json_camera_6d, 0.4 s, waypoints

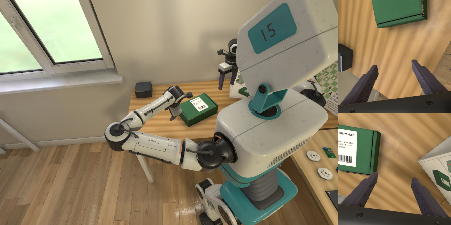R 361 -171 1070, 8 67 74, 88 -40 27, 80. L -5 -2 988, -13 30 94, 46 86 -21, 80. Base. Camera 1648, -9 -67 -74
{"right": {"position": [0.361, -0.171, 1.070], "rotation": [-0.476, -0.623, 0.620, 0.875, -0.403, 0.268], "gripper": 0.080}, "left": {"position": [-0.005, -0.002, 0.988], "rotation": [0.878, -0.407, 0.253, 0.460, 0.864, -0.207], "gripper": 0.080}, "base": [0.000, 0.000, 0.000]}

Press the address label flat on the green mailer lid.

{"right": {"position": [0.368, -0.175, 1.070], "rotation": [-0.475, -0.622, 0.622, 0.875, -0.405, 0.263], "gripper": 0.080}, "left": {"position": [-0.005, -0.002, 0.988], "rotation": [0.878, -0.407, 0.254, 0.460, 0.863, -0.207], "gripper": 0.080}, "base": [0.000, 0.000, 0.000]}
